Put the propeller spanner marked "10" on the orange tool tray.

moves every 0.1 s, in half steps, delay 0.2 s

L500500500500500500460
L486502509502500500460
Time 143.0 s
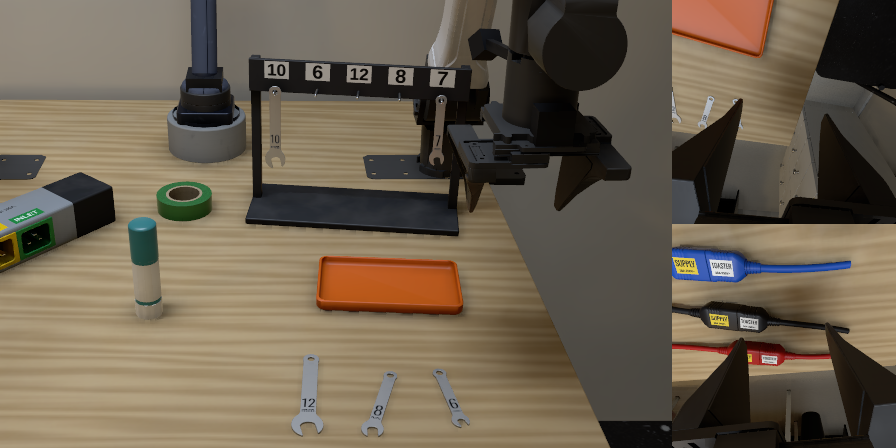C528 R394591415500600500600500506075 L543591425500600500600500507075

L467506524506502501472
L441508541510504500500
L420508555512506500500
L405508567514506501500
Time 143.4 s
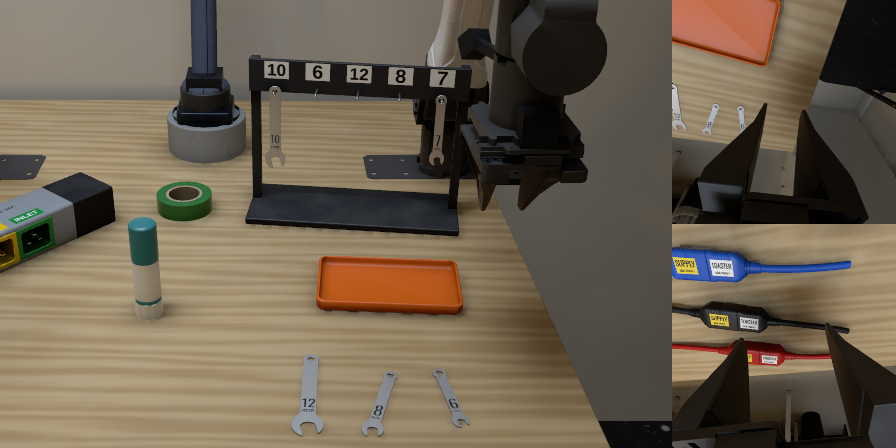C528 R394591415500600500600500506075 L539592427499600503600500506032

L400508570516506501500
L400510572518506500500
L398512573518506500500
L397514575518506500500
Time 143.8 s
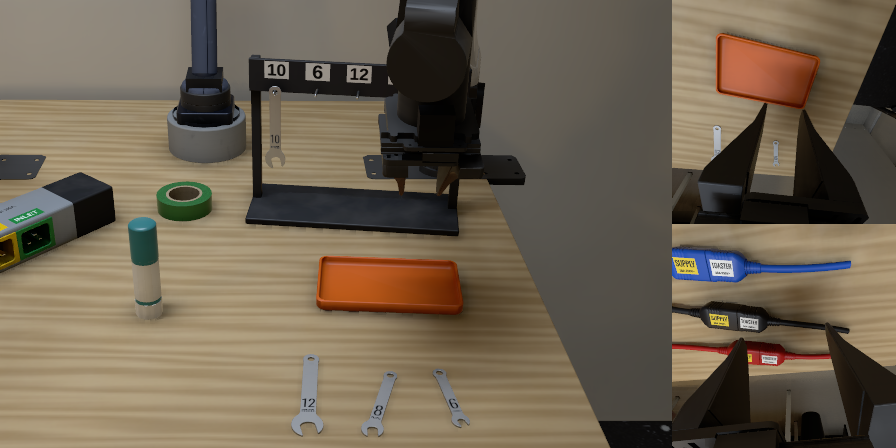C528 R394591415500600500600500506075 L521594439499599512600500501032

L397514575518506500500
L401512578520506500500
L405512577521506498500
L421510570519504498500
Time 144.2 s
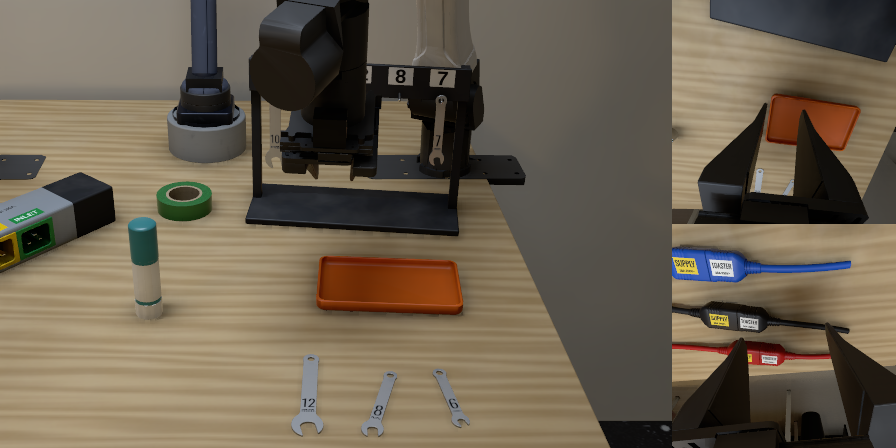C528 R394591415500600500600500506075 L502597453501597524600500496032

L442508556515504499500
L464504536
L482502519504500499500
hold
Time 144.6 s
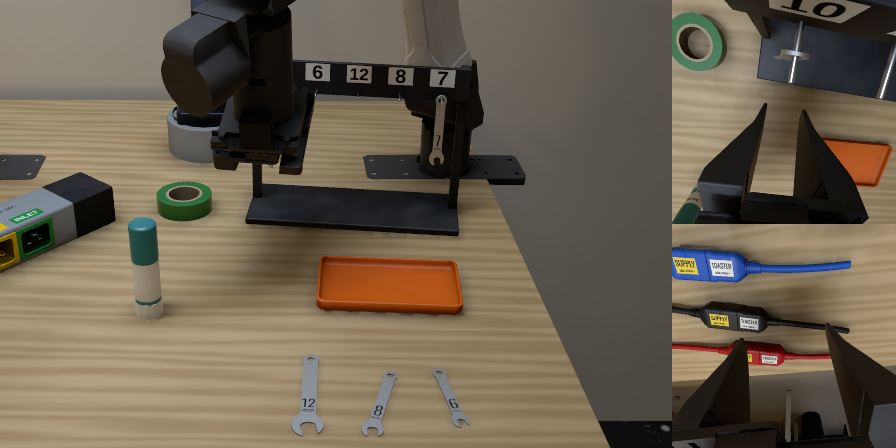C528 R394591415500600500600500506075 L488598464502594533600501492032

hold
L501500506504500499497
L503496523509498498496
L506494542513496498497
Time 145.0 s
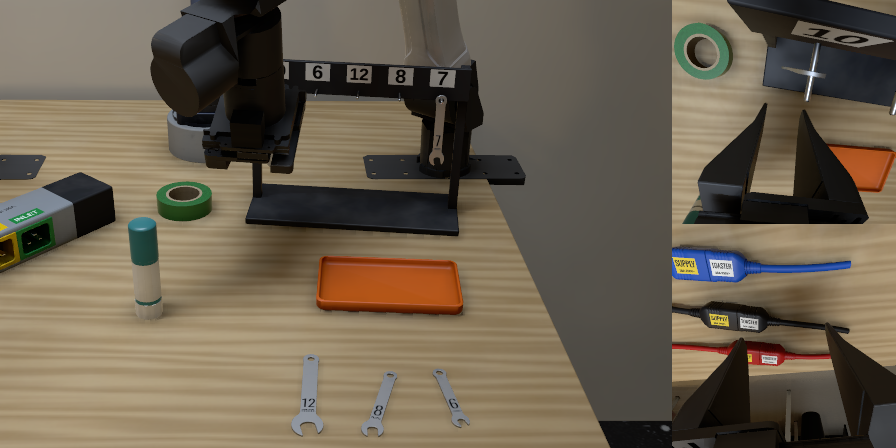C528 R394591415500600500600500506075 L487599466503594534600500492032

L505494548511496498500
L504496542506498499497
L501498527
L500498512
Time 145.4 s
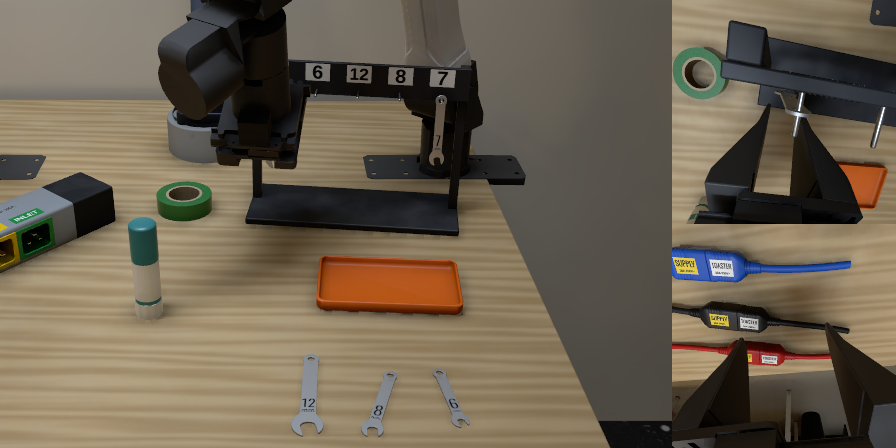C528 R394591415500600500600500506075 L488598473503592540600499493022

hold
L498498502502498500497
L498500502502498500496
L498500502500500500497
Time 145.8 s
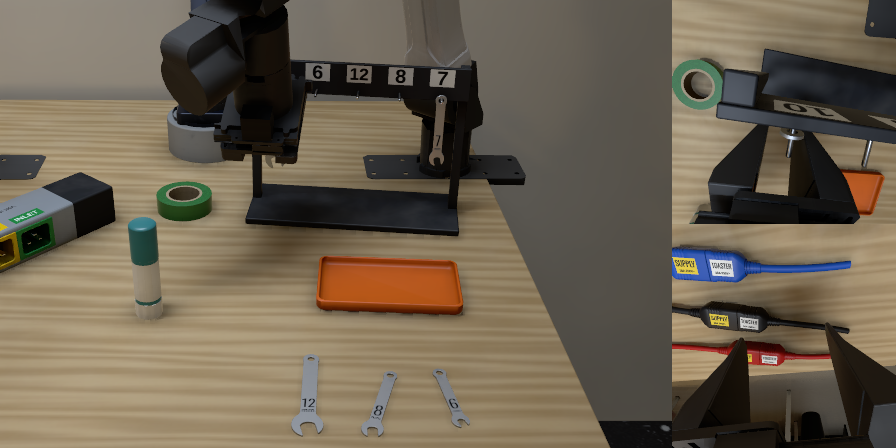C528 R394591415500600500600500506075 L489598475504591541600499493019

hold
L498500500500498500497
hold
L498500500500500500497
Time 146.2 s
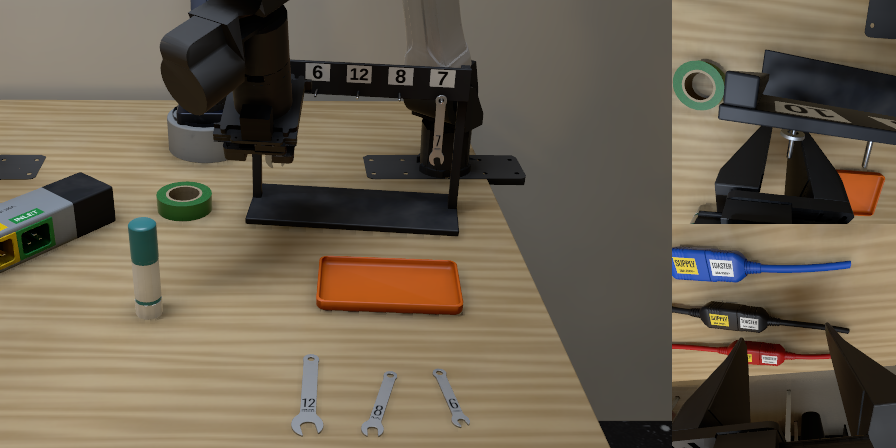C528 R394591415500600500600500506075 L488598475504591541600499493013

hold
L500500500500500500497
hold
hold
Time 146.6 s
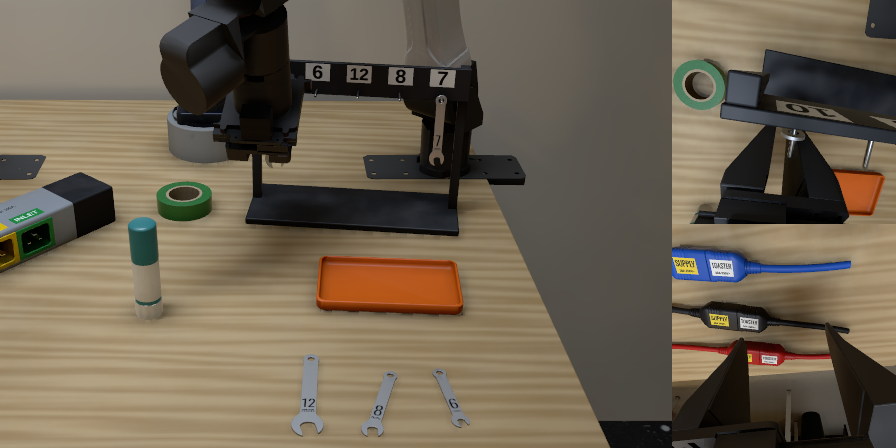C528 R394591415500600500600500506075 L488598475504591541600499493011

L500498490498500502500
L500498480494500501500
L500498469490502500500
L503500464487506502500
L507502465485518503500
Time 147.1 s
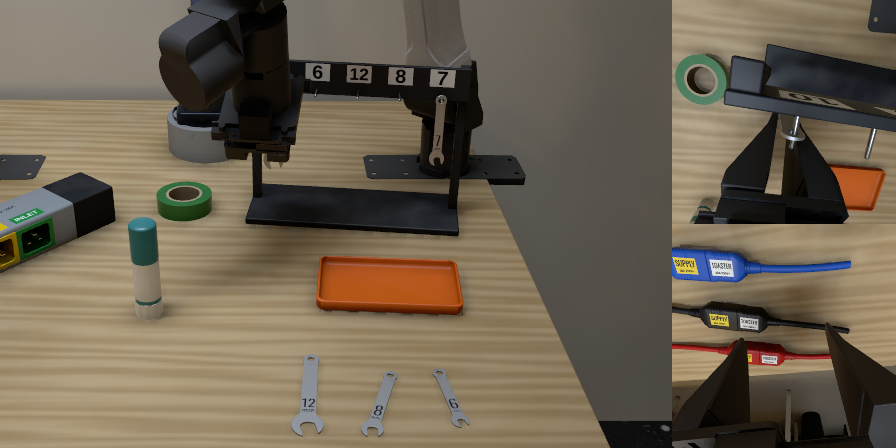C528 R394591415500600500600500506075 L488597473503592539600499494011

L513504466485530503500
L522504464485536505500
L526506460484538507500
L529506459482540509500
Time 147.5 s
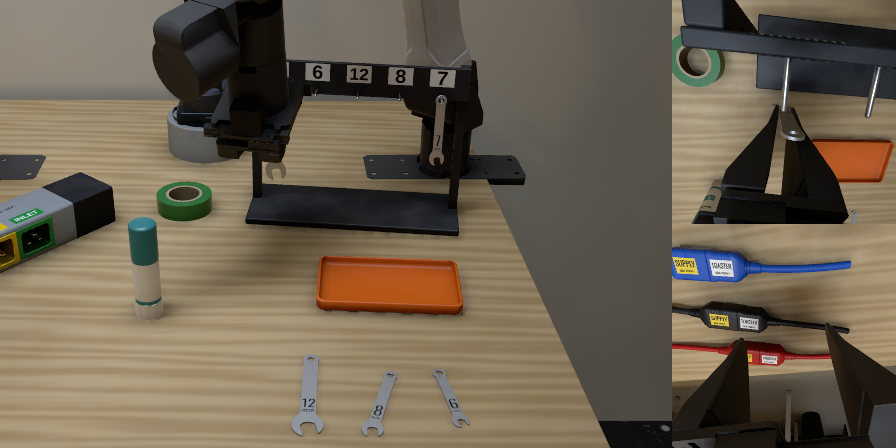C528 R394591415500600500600500506075 L490598466505595529598500481011

L531506455480538508500
L535506456480536510500
L537506457481536513500
L537508457481536514500
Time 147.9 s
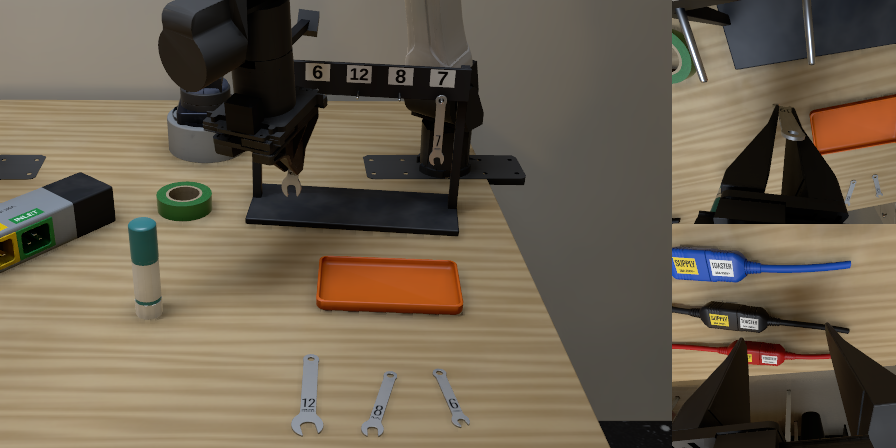C528 R394591415500600500600500506075 L495599458506598517591502458011

L537508457479536514500
L539508459478534516500
L539510459480534518500
L538512461482534521500
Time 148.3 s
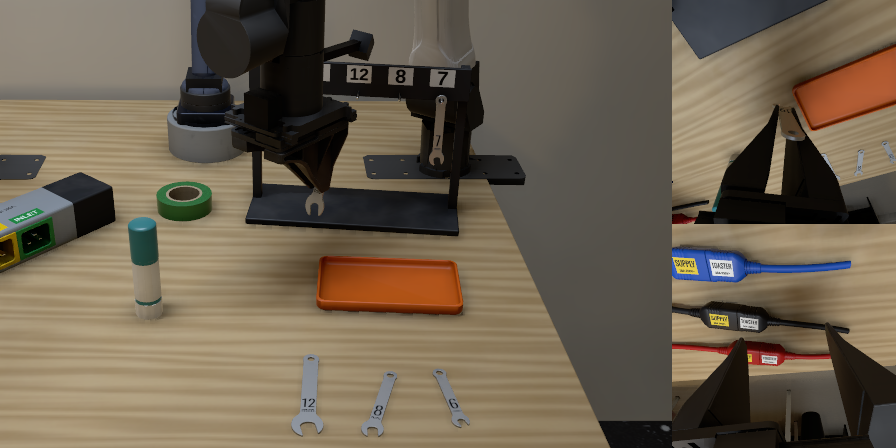C528 R394591415500600500600500506075 L502601450498600503578503438011

L536514462482534521500
L534514464483534521500
L531514466485534522500
L529516469487536522500
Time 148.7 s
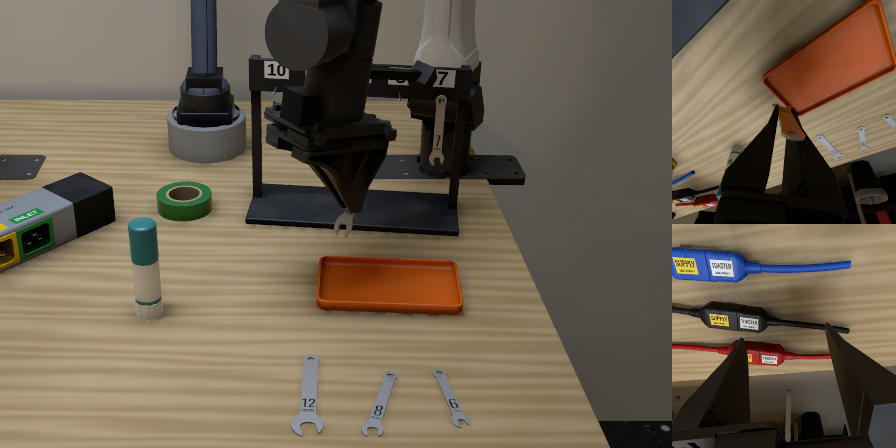C528 R394591415500600500600500506075 L510604442483598492560504420011

L524516472489536524500
L519516475489534526500
L515516478488532528500
L512518482490532529500
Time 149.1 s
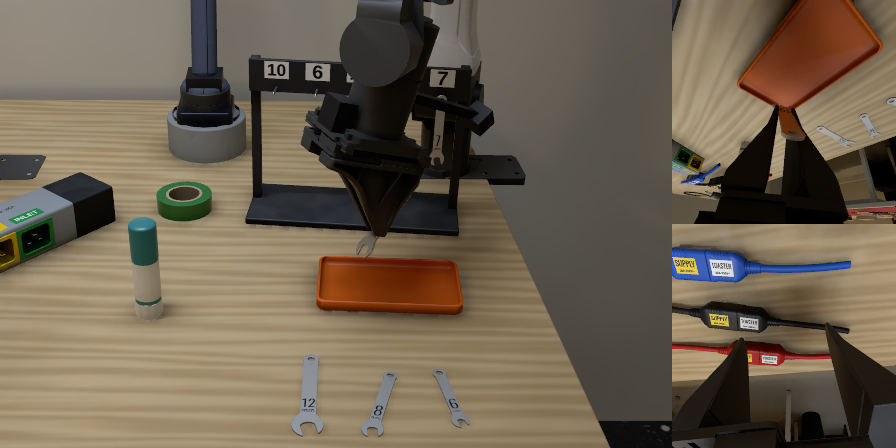C528 R394591415500600500600500506075 L515607437467594491540505409011

L507516485490530529500
L502516490493524525500
L499512494496518520500
L497508495498512512500
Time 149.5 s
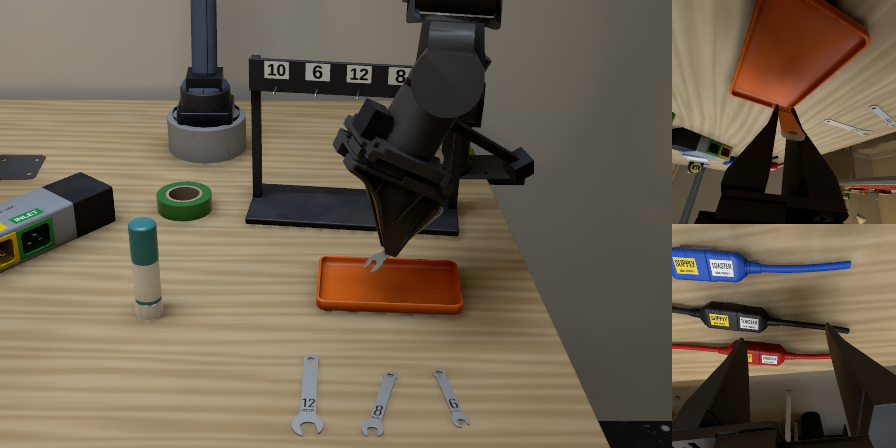C528 R394591415500600500600500506075 L516609434451587493523506403011

hold
L498500500
hold
L496500501500500502500
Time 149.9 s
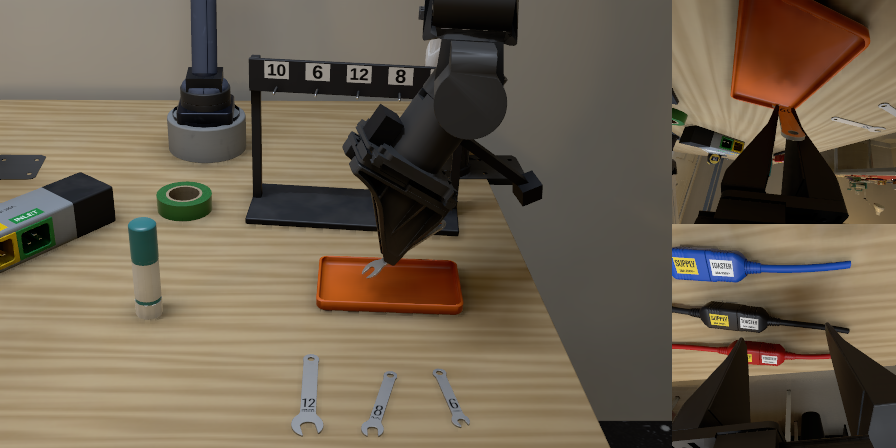C528 R394591415500600500600500506075 L516611434445583496516506402011

L487508505
L478514510499500504500
L478518510
L482520507499500504500
L491518504
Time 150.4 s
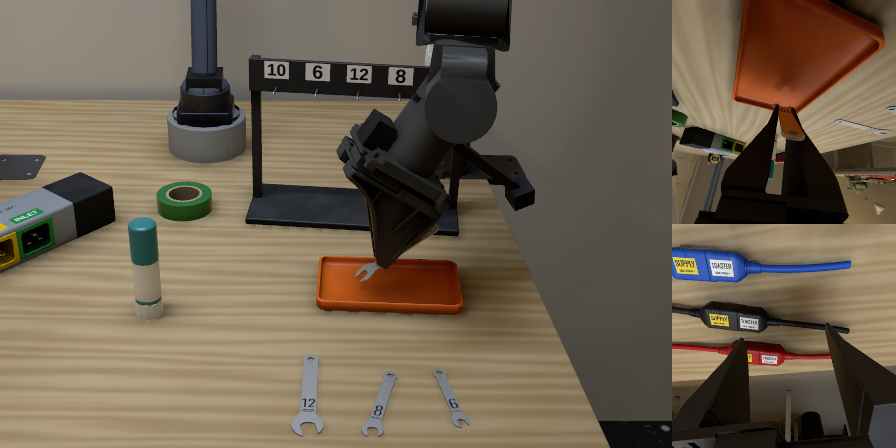C528 R394591415500600500600500506075 L513613435444583496516506401011

L498516502
L502516500
L504516501500500502500
L506520501
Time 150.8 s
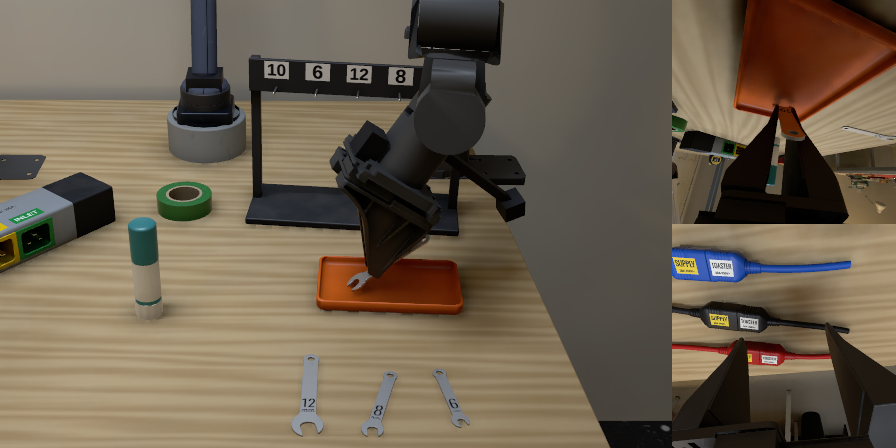C528 R394591415500600500600500506075 L513616436443582495516505401011

L507520504
L508516502
hold
hold
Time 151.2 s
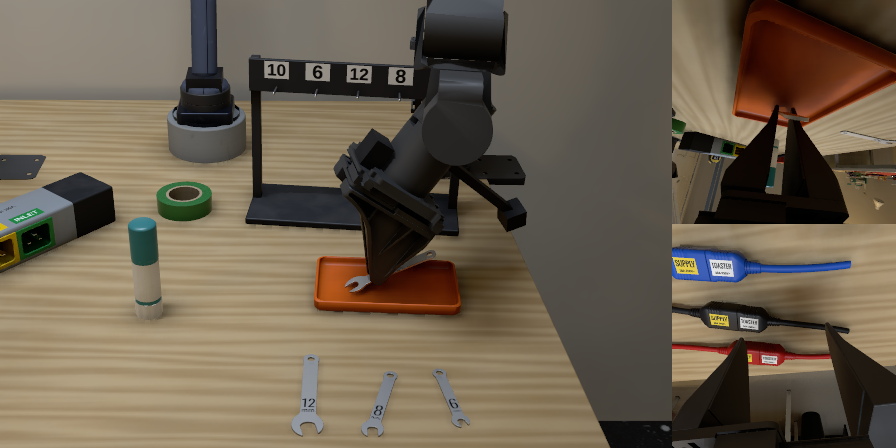C528 R394591415500600500600500506075 L513618436442581495516505401011

hold
L504508503500500498513
hold
hold
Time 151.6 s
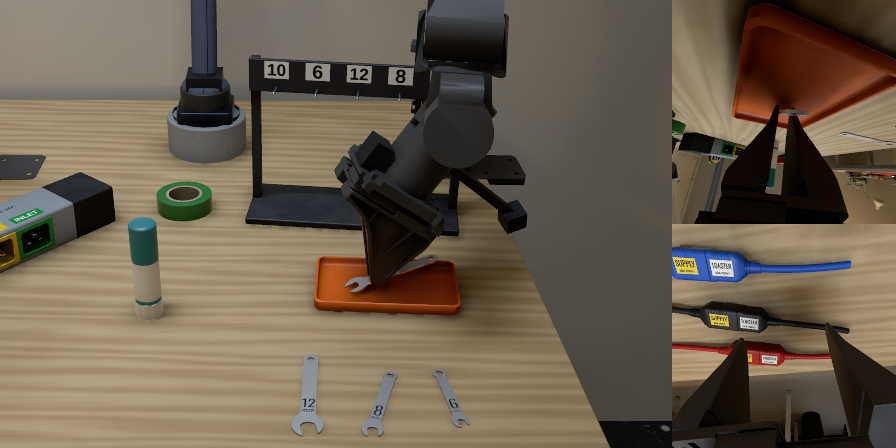C528 R394591415500600500600500506075 L513619436442581495516505402022

hold
L502494498501500496510
L502476498
L503454496499500494500
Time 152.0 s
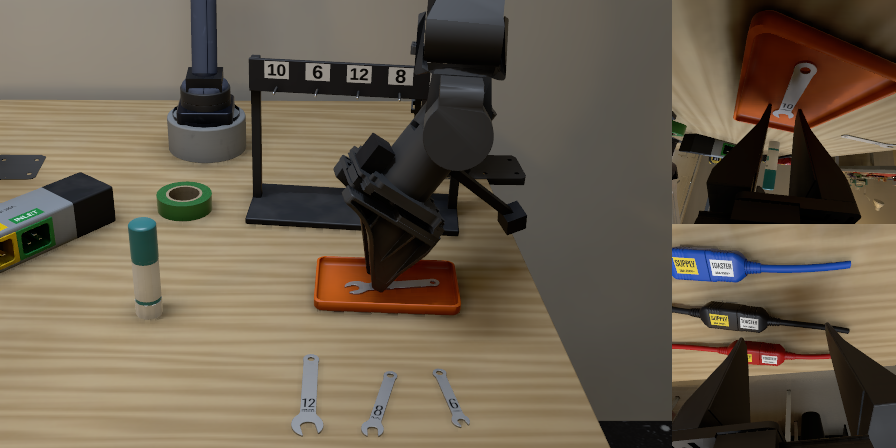C528 R394591415500600500600500506075 L513619436442581495516506402033

L501434496500502490500
L501424496504502482500
L502420492505500476500
L504428493505500475500
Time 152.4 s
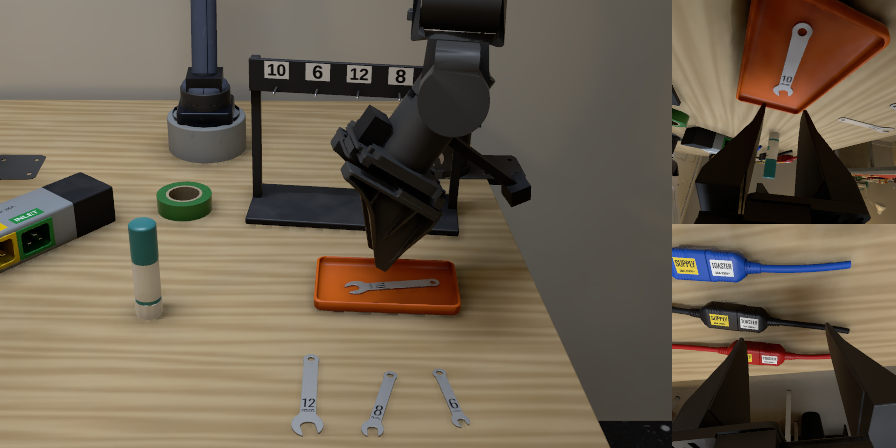C528 R394591415500600500600500506075 L513610435446584496516505401034

L503446495504500478500
L502466498503500484500
hold
hold
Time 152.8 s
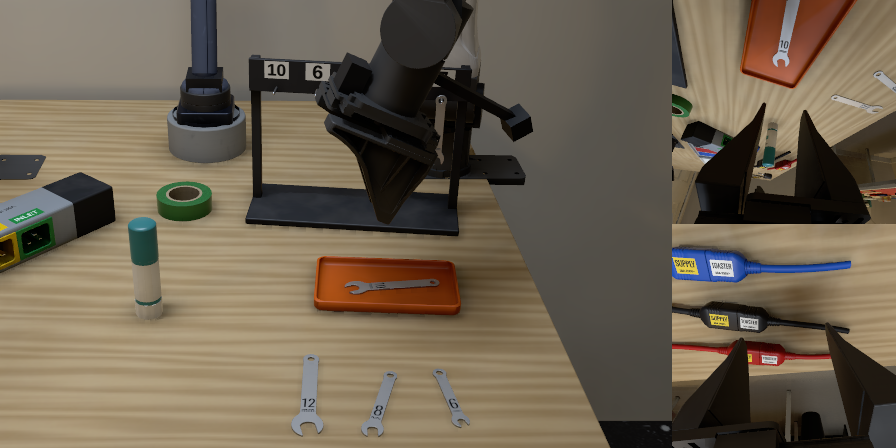C528 R394591415500600500600500506075 L514598434459591498516505401034

hold
L502500500
hold
hold
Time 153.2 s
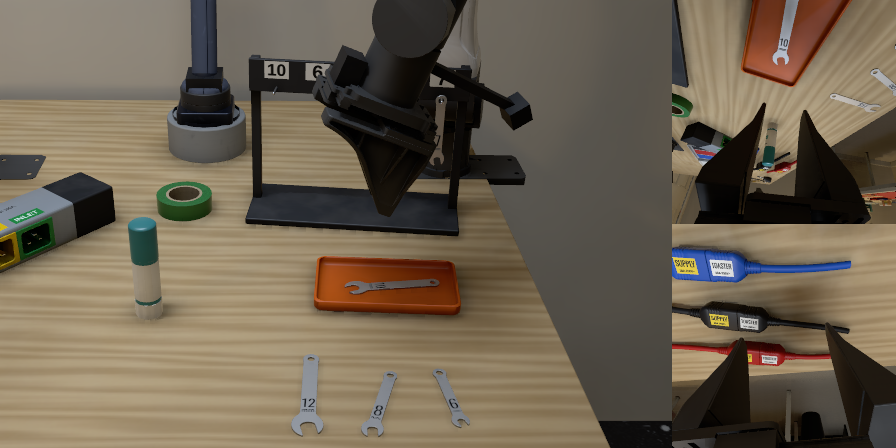C528 R394591415500600500600500506075 L514596434460592498516505401034

hold
hold
hold
hold
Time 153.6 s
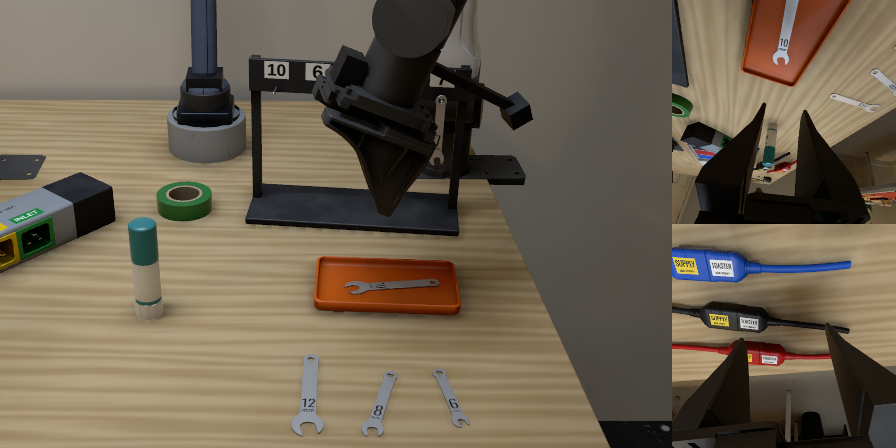C528 R394591415500600500600500506075 L514596434460592498516505401034

hold
hold
hold
hold
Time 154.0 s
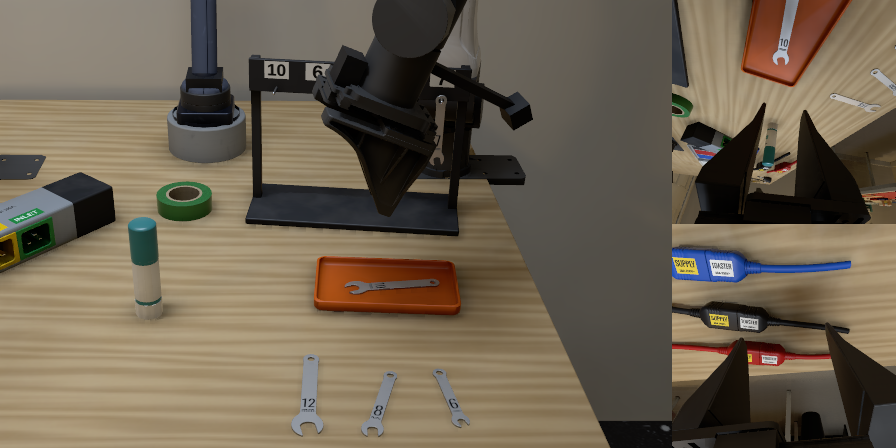C528 R394591415500600500600500506075 L514596434460592498516505401034

done
